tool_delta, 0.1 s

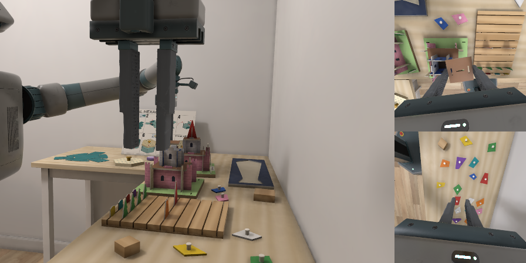R -61 51 371, 0 100 0, 98 0 -21, 30. L -98 147 1036, 0 100 -1, -1 -1 -100, 75. Base. Camera 340, 0 11 99, 100 -3 0

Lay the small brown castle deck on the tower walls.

R500500500500500500500 L505448501501500512490 B500500500
